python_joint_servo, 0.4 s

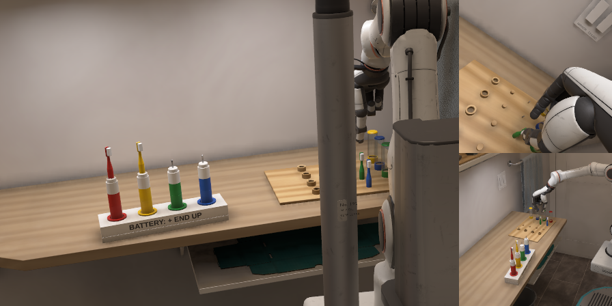R joints 8 8 102 2 41 -29, 670 -37 139, -1 1 -100, 100 5 -1, 9, tips 21 45 177, 22 88 178, 9 62 106, -14 58 93, -31 56 84. Torso joints 407. Camera -913 320 639, 95 -2 -31, -4 -100 -8
arm.servo_j([0.142, 0.132, 1.780, 0.030, 0.715, -0.510])
arm.gripper.move(0.009)
arm.move_thumb(0.021, 0.045, 0.177)
arm.move_index(0.022, 0.088, 0.178)
arm.move_middle(0.009, 0.062, 0.106)
arm.move_ring(-0.014, 0.058, 0.093)
arm.move_little(-0.031, 0.056, 0.084)
torso.move(0.407)

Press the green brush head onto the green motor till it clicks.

arm.servo_j([0.163, 0.164, 1.808, 0.073, 0.642, -0.532])
arm.move_little(-0.030, 0.056, 0.084)
